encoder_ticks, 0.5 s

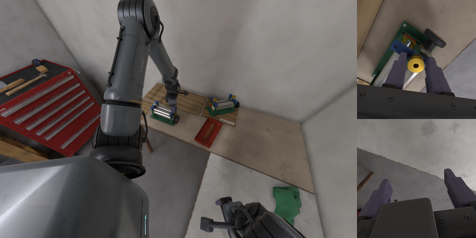R joints 135 0 -119 122 -43 25 -149, 319 24 243, 0 0 -100, 0 -100 0, 94. L joints -20 131 -55 108 -8 21 -78, 217 651 125, 0 0 -100, -14 -99 0, 35. Torso joints 644. Base. Head 82 52. Camera 171 74 754, 9 61 -79, 99 -14 0
3583,2043,692,3433,1562,2328,350,94,1826,3541,1427,3274,1952,2288,1156,35,644,0,0,2048,2977,2642

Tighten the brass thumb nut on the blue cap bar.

3583,2043,692,3432,1562,2329,349,94,1968,3478,1420,3268,1794,2273,1778,35,644,0,0,2048,2976,2642
